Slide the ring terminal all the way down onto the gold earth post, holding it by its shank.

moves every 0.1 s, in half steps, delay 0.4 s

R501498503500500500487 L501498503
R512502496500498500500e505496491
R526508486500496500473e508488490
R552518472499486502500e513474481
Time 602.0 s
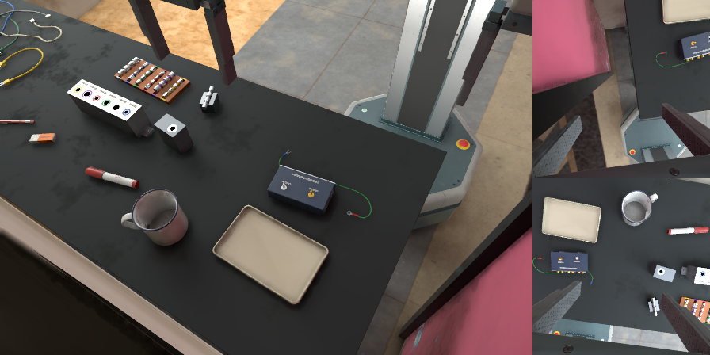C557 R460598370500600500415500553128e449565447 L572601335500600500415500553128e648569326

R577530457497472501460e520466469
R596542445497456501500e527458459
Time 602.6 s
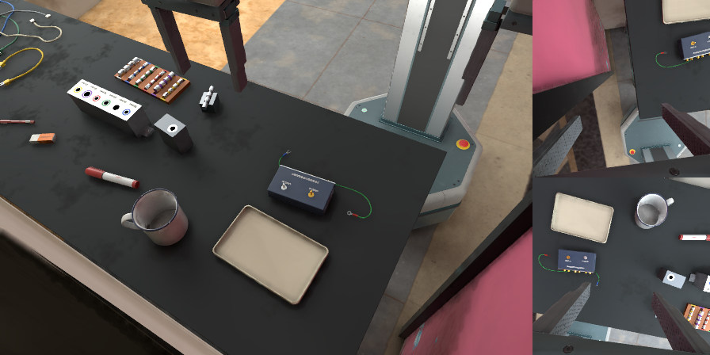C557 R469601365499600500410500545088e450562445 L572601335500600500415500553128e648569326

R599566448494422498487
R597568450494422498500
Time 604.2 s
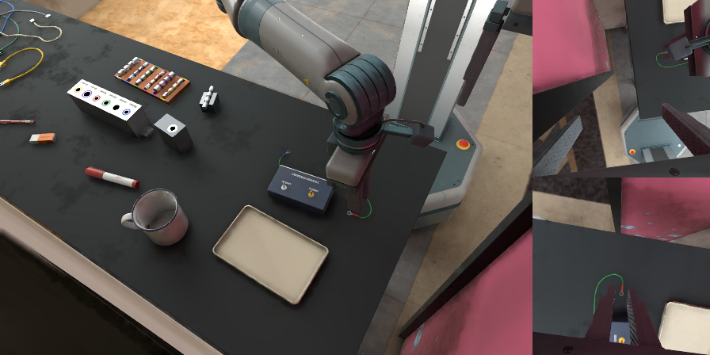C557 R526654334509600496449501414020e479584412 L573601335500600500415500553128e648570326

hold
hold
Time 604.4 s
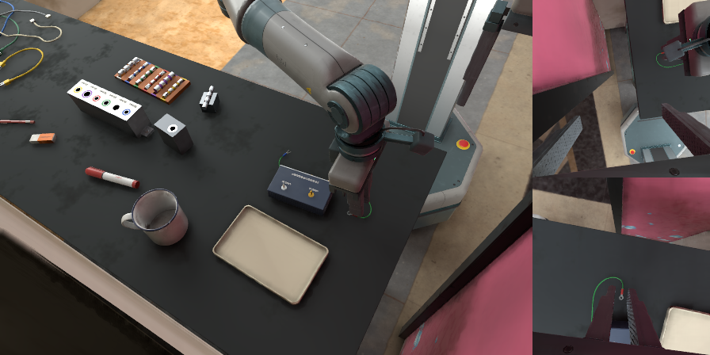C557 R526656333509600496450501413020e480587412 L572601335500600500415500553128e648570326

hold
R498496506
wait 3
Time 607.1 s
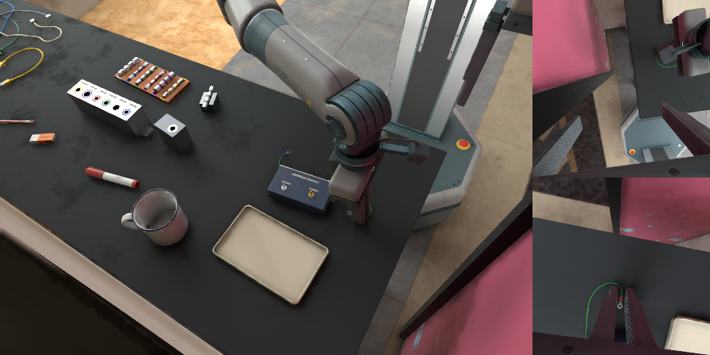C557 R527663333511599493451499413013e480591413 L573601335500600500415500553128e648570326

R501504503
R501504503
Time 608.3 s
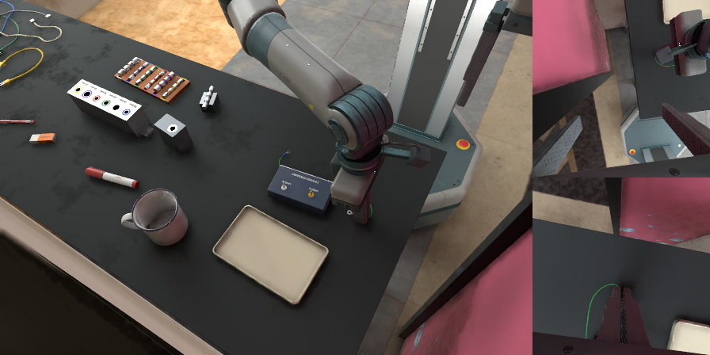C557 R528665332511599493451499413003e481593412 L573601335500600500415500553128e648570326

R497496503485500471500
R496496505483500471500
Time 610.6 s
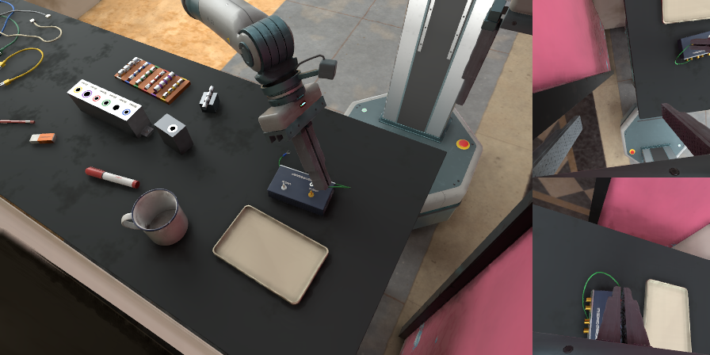C557 R510648341530581450447471420003e452599449 L572601335500600500415500553128e648570326

R499502502
R499506502
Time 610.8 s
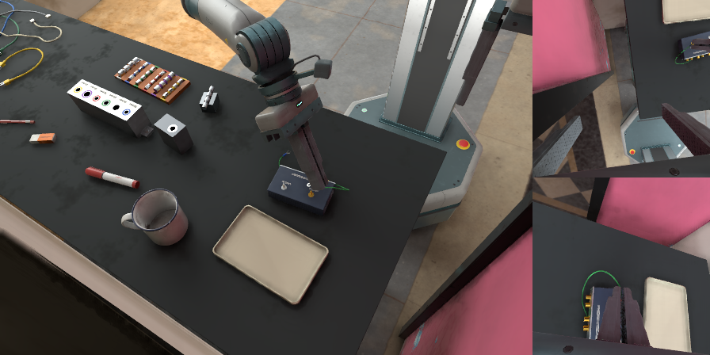C557 R509649341530580448446470421003e451600452 L572601335500600500415500553128e648570326

R498510499
R500510500
R501508498
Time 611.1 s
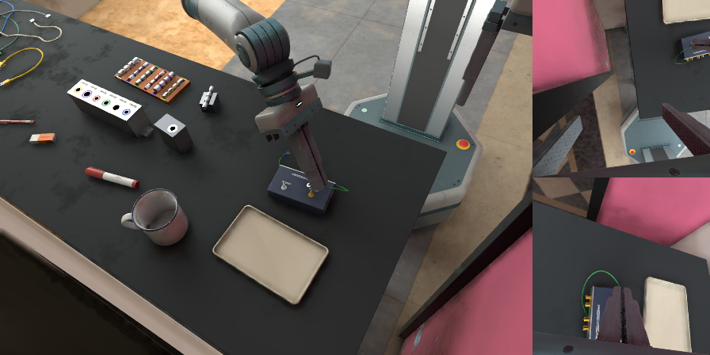C557 R509649341530580448446470421003e450601452 L572601335500600500415500553128e648570326

R503506499
R503504497
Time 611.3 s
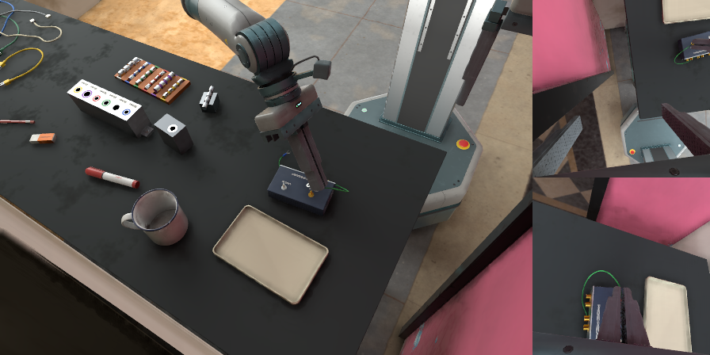C557 R508649341530580448446470421003e450601452 L572601335500600500415500553128e648570326

R505504498
hold
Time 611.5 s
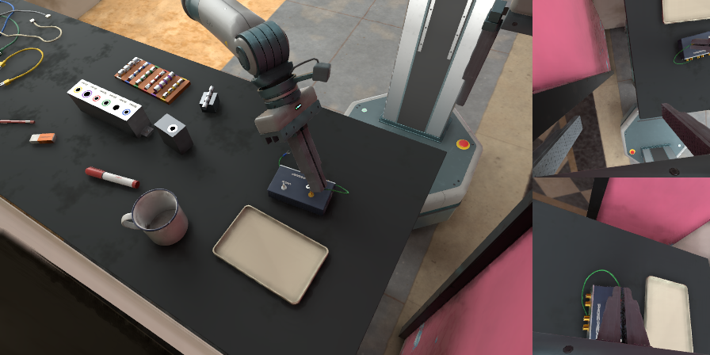C557 R508651341530580448446470421003e451601452 L572601335500600500415500553128e648570326

hold
hold
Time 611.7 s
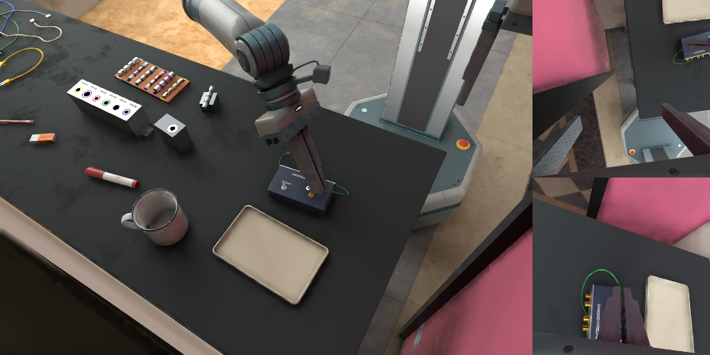C557 R508651341530580448446470421003e451602452 L572601335500600500415500553128e648570326

hold
hold
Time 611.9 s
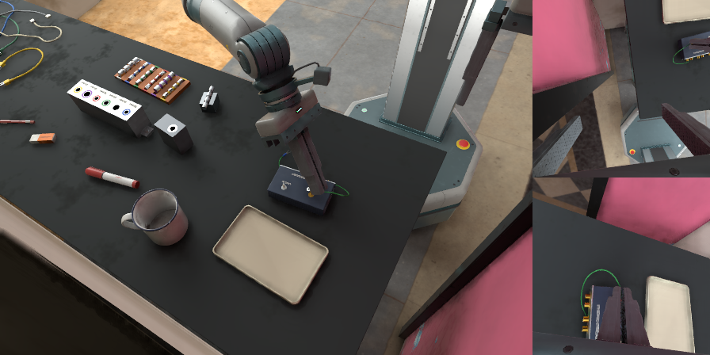C557 R509652340530580448446470421003e451602452 L572601335500600500415500553128e648570326

hold
R504496501
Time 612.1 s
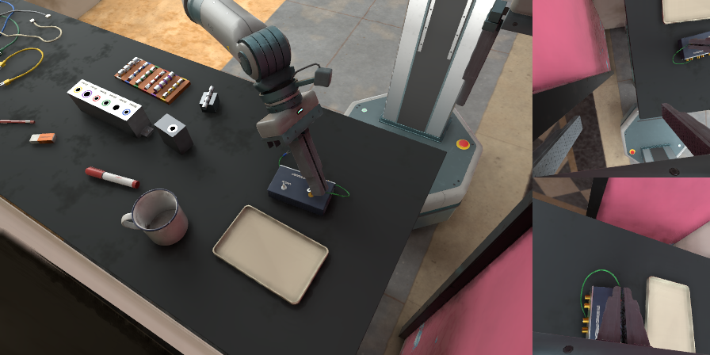C557 R509652340530580448446470421003e451602452 L572601335500600500415500553128e648570326

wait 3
R502500501
R503500499
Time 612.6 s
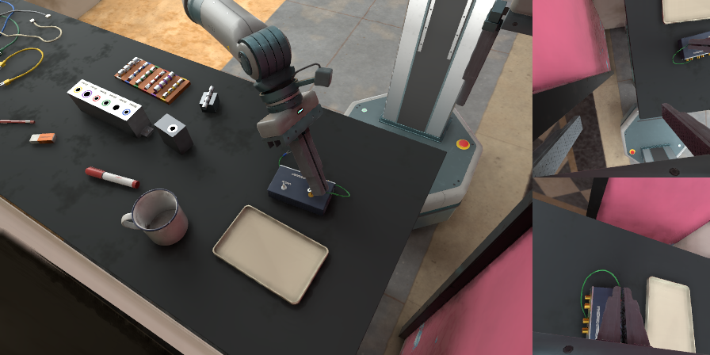C557 R509652340530580448446470421003e451602452 L572601335500600500415500553128e648570326

hold
R503500499
hold
R504500499
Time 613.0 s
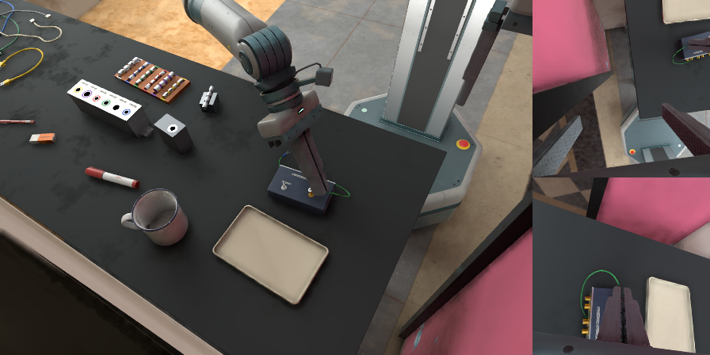C557 R509652340530580448446470421003e451602451 L572601335500600500415500553128e648570326

R502500501
R502500501
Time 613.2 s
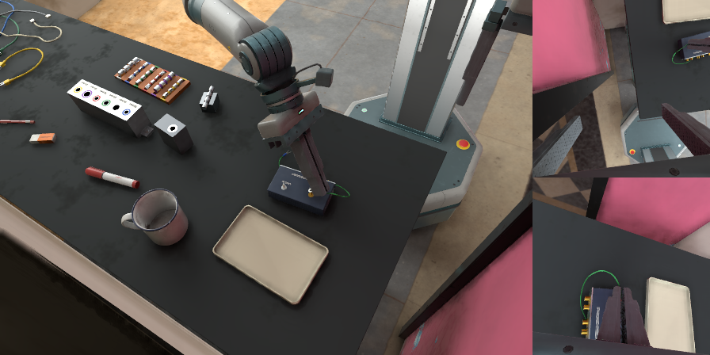C557 R509652340530580448446470421003e452602451 L572601335500600500415500553128e648570326

R501500503
hold
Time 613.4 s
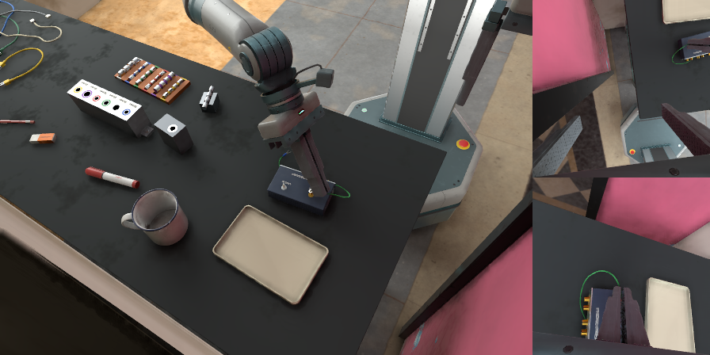C557 R509652340530580448446470421003e452602451 L572601335500600500415500553128e648570326

hold
R501502503
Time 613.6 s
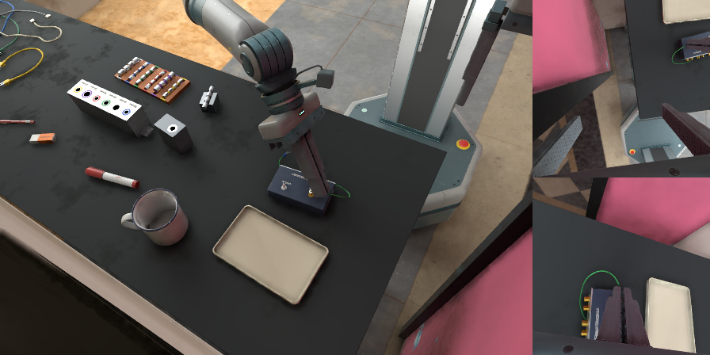C557 R510652339530580448446469421003e452602451 L572601335500600500415500553128e648570326

R501504503
hold
R499506502
hold
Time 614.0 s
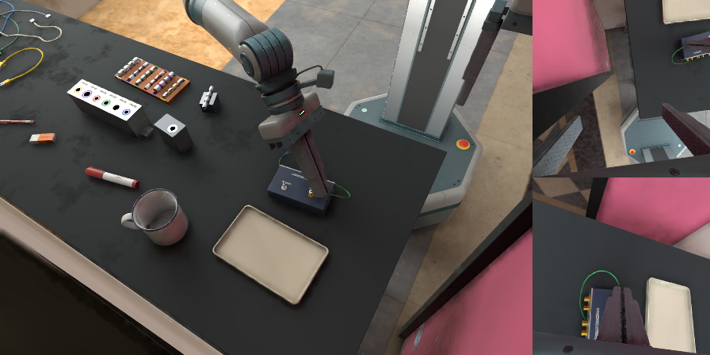C557 R510653339530580448446469421003e452603451 L572601335500600500415500553128e648570326

R499504502
R499504502
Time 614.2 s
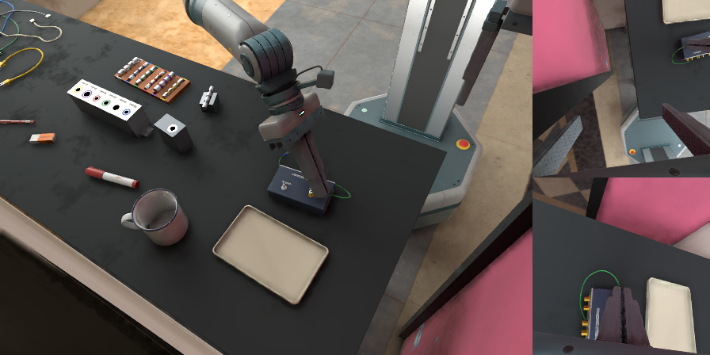C557 R510653339530580448446469421003e452603451 L572601335500600500415500553128e648570326

R499506502
hold
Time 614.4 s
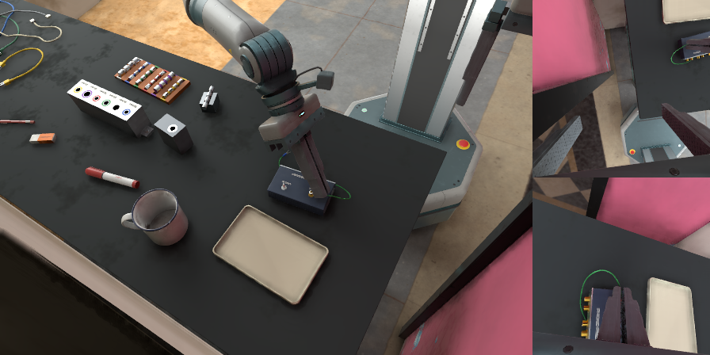C557 R510653339531580448446470421003e452603451 L572601335500600500415500553128e648570326

R500504500
hold
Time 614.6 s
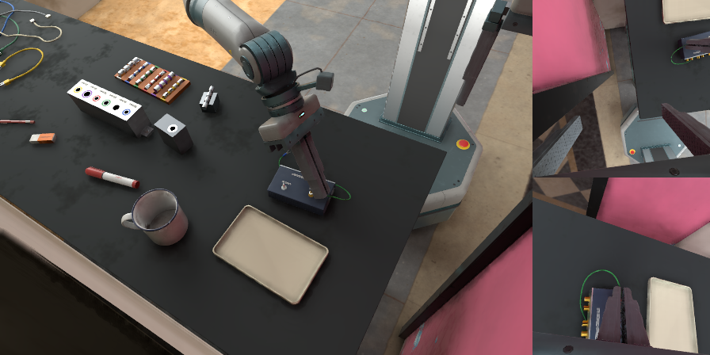C557 R510654339531580448446470421003e452603451 L572601335500600500415500553128e648570326

R501502503
hold
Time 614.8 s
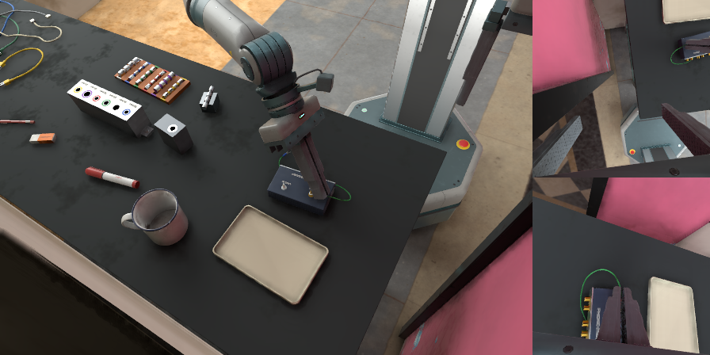C557 R510655339531580448446470421003e452604451 L572601335500600500415500553128e648570326

hold
R501500503500500500510
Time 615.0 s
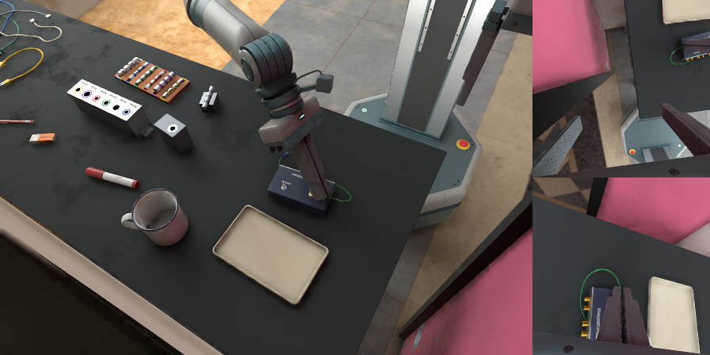C557 R510655339531580448446470421003e452604451 L572601335500600500415500553128e648570326

hold
hold
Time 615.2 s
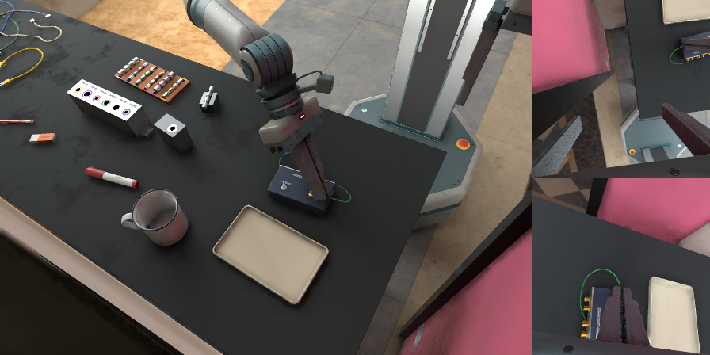C557 R510655339530580448446470421003e452604451 L572601335500600500415500553128e648570326

hold
R501498503
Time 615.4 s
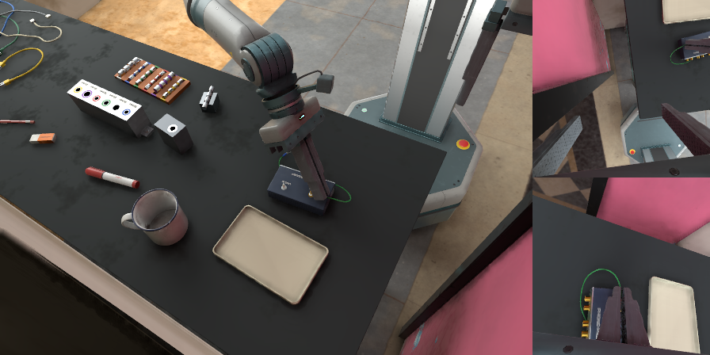C557 R510655339530580448446469421003e452604451 L572601335500600500415500553128e648570326

R501488503
R501472504500500500517
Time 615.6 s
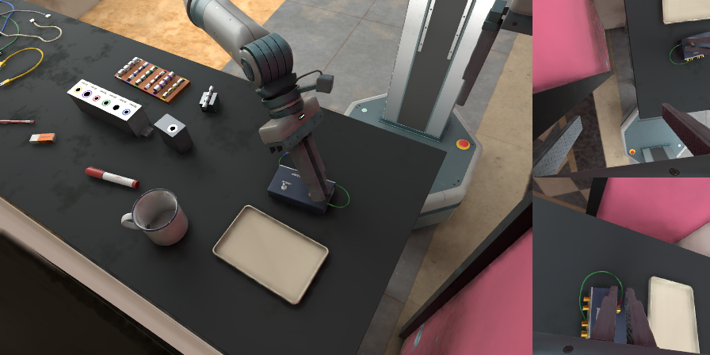C557 R509655339530580448446469422013e452604451 L572601335500600500415500553128e648570326

R497450508
R496432511
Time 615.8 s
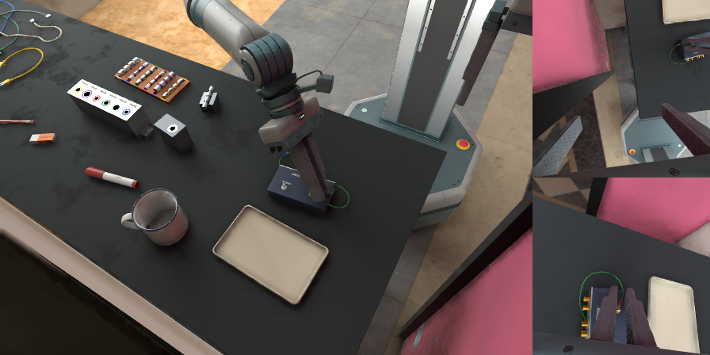C557 R509655339530580448446469422013e452604451 L572601335500600500415500553128e648570326

R495422515
R491420518
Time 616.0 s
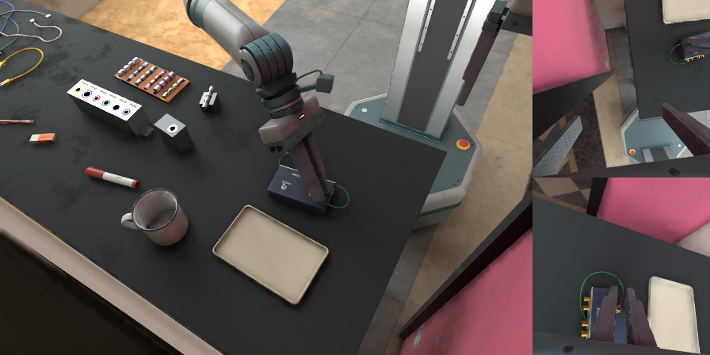C557 R509654340530580448446470421013e452604451 L572601335500600500415500553128e648570326

R491432518e485458507
R492446516e487464506
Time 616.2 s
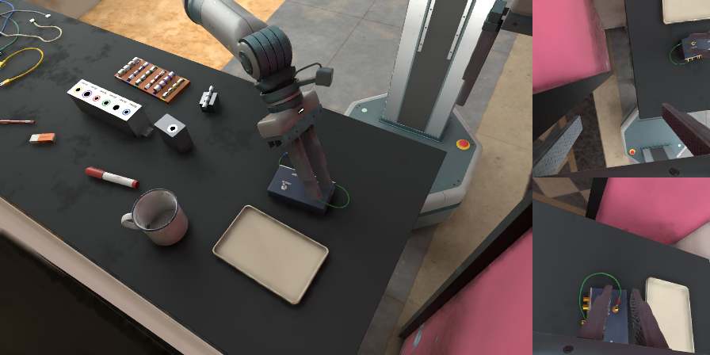C557 R509650340530580448446469422030e451602451 L572601335500600500415500553128e648570326

R496468511e492478504
R500482506e498492499
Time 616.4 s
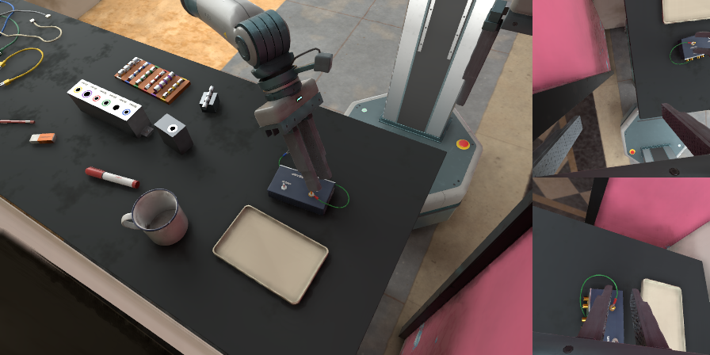C557 R509644341530580448446469422030e450599452 L572601335500600500415500553128e648570326

hold
hold
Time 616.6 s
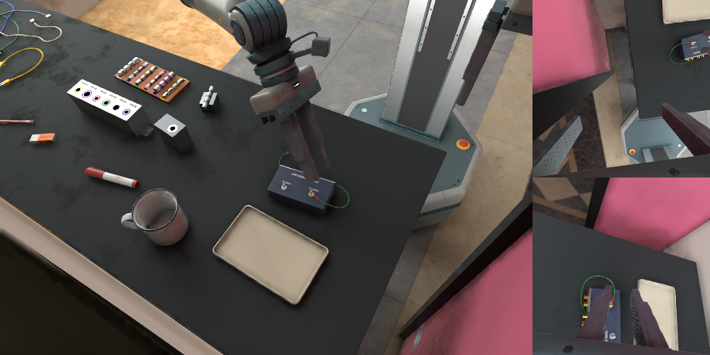C557 R508638342530580448446469422030e449596453 L572601335500600500415500553128e648570326

hold
hold
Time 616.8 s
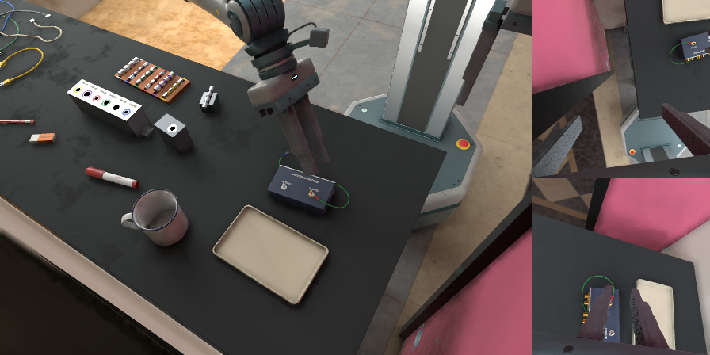C557 R507636343530580448446469422030e448593453 L572601335500600500415500553128e648570326

hold
hold
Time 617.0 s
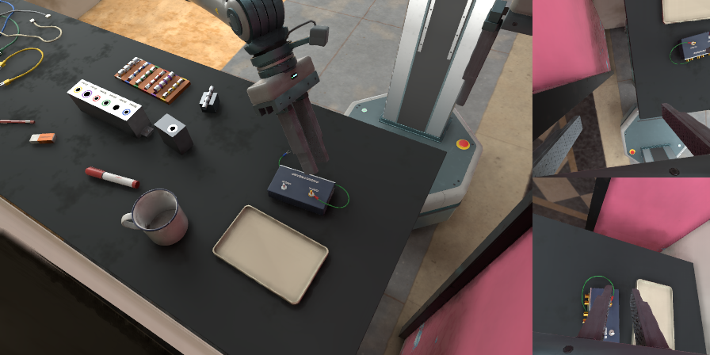C557 R507636343530580448446469422030e448593453 L572601335500600500415500553128e648570326

hold
hold
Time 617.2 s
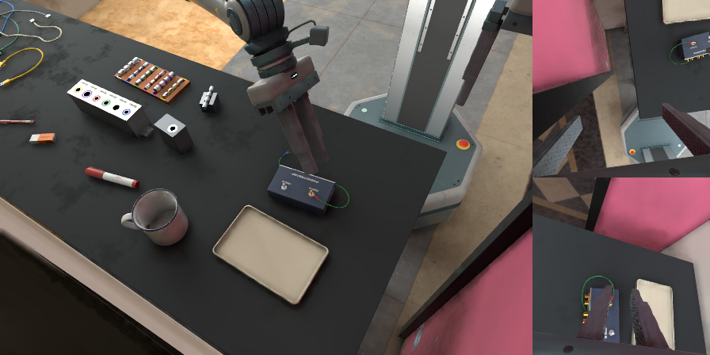C557 R507636343530580448446469422030e448593453 L572601335500600500415500553128e648570326

hold
hold
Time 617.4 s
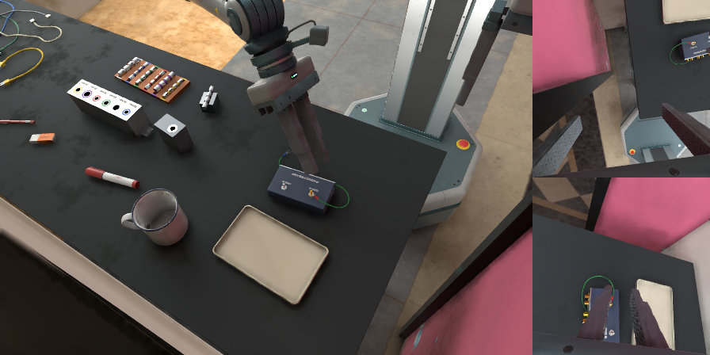C557 R507636343530580448446469422030e448593453 L572601335500600500415500553128e648570326

hold
hold
